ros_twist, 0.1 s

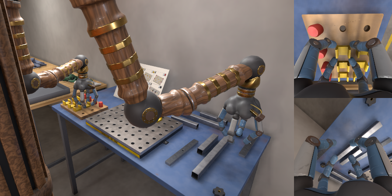R 574 -487 1005, 0 0 -100, 0 100 0, 59, tips 0 -40 179, 39 0 179, 0 40 179, -40 0 179. L 456 437 898, -1 0 -100, -71 -70 0, 61, tips 0 40 179, 40 0 179, 0 -40 179, -41 0 179. Base. Camera -163 -663 1454, 69 61 -39, 67 -74 1

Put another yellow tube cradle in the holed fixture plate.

right_twist: {linear: {x: 0.000, y: 0.000, z: 0.000}, angular: {x: 0.00, y: 0.00, z: 0.00}}
right_gripper: {position: 0.060}
right_thumb: {thumb_x: 0.000, thumb_y: 0.000, thumb_z: 0.000}
right_index: {index_x: 0.000, index_y: 0.000, index_z: 0.000}
right_middle: {middle_x: 0.000, middle_y: 0.000, middle_z: 0.000}
right_ring: {ring_x: 0.000, ring_y: 0.000, ring_z: 0.000}
left_twist: {linear: {x: 0.003, y: 0.002, z: -0.017}, angular: {x: 0.00, y: 0.00, z: 0.00}}
left_gripper: {position: 0.061}
left_thumb: {thumb_x: 0.000, thumb_y: 0.000, thumb_z: 0.000}
left_index: {index_x: 0.000, index_y: 0.000, index_z: 0.000}
left_middle: {middle_x: 0.000, middle_y: 0.000, middle_z: 0.000}
left_ring: {ring_x: 0.000, ring_y: 0.000, ring_z: 0.000}
cmd_vel: {linear: {x: 0.000, y: 0.000}, angular: {z: 0.00}}
